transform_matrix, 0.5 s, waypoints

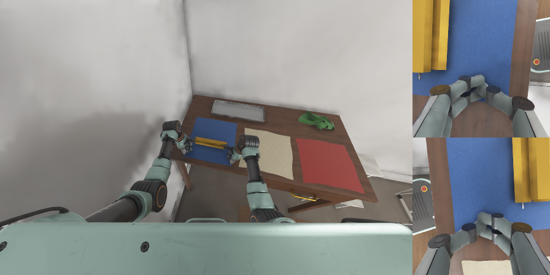R 494 -138 816, 15 22 -96, 96 -24 10, 0, tips 0 -1 140, 12 3 143, -12 3 143. L 551 108 816, 4 -24 -97, -98 20 -9, 0, tips 0 1 140, 12 -3 143, -12 -3 143. Base. Head 0 55. Camera 126 0 1558, 57 0 -82, 0 -100 0
right matrix: 0.215 0.965 0.151 0.494 0.946 -0.244 0.215 -0.138 0.245 0.096 -0.965 0.816; gripper: 0.000; thumb: 0.000 -0.001 0.140; index: 0.012 0.003 0.143; middle: -0.012 0.003 0.143
left matrix: -0.214 -0.976 0.039 0.551 -0.950 0.198 -0.241 0.108 0.227 -0.088 -0.970 0.816; gripper: 0.000; thumb: 0.000 0.001 0.140; index: 0.012 -0.003 0.143; middle: -0.012 -0.003 0.143
base: 0.000 0.000 0.000
head: 0.001 0.959

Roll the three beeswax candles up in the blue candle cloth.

right matrix: 0.215 0.965 0.151 0.493 0.945 -0.244 0.216 -0.139 0.245 0.096 -0.965 0.823; thumb: 0.000 -0.006 0.145; index: 0.012 0.004 0.146; middle: -0.012 0.004 0.147
left matrix: -0.213 -0.976 0.038 0.550 -0.950 0.198 -0.241 0.108 0.228 -0.087 -0.970 0.822; thumb: 0.000 0.004 0.145; index: 0.012 -0.003 0.147; middle: -0.012 -0.003 0.147
head: 0.002 0.959
